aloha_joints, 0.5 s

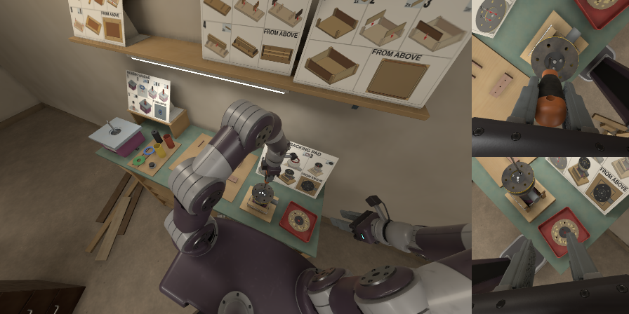R joints 40 2 31 127 59 42 33, 324 -245 380, 33 47 -82, 82 -58 -1, 44. L joints -21 22 29 95 0 34 138, 422 47 324, 1 0 -100, -89 -45 -1, 33. Torso joints 967. Base. Camera 9 30 975, 55 25 -80, 42 -91 0
[-0.373, 0.379, 0.509, 1.650, -0.004, 0.597, 2.412, 0.35, 0.702, 0.030, 0.537, 2.210, 1.031, 0.729, 0.574, 0.47, 0.967, 0.000, 0.000, 0.000]

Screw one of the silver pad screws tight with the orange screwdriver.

[-0.367, 0.377, 0.513, 1.652, 0.003, 0.594, 1.305, 0.00, 0.702, 0.030, 0.537, 2.210, 1.030, 0.729, 0.574, 0.47, 0.967, 0.000, 0.000, 0.000]
